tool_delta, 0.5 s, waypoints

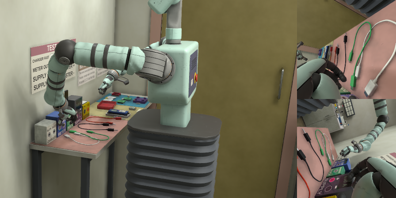R -223 516 2013, -48 86 -19, -17 -30 -94, 16, tips 14 18 91, 14 58 92, 5 37 63. L -340 591 1711, -26 93 27, -70 0 -71, 20, tips 14 -16 91, 14 -59 91, 5 -37 62. Base. Camera 651, 1 25 97, 100 -6 0

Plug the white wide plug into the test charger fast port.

R500500500500500500493t500503499i501495499m500500499 L500500499500500500498t500497500i500499500m500500500 B500500500
